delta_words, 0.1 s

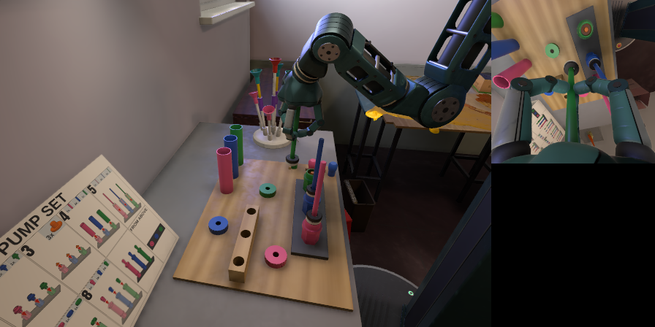R 117 317 576, -1 100 -1, 48 0 -88, 6, tips 0 -15 136, 8 5 137, -9 5 136. Base. Camera 549, -1 56 83, 100 2 0

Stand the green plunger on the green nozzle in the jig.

R right 43 down 9 away 28 tipaway 0 close 6t500506496i491495493m509495493 B500500500
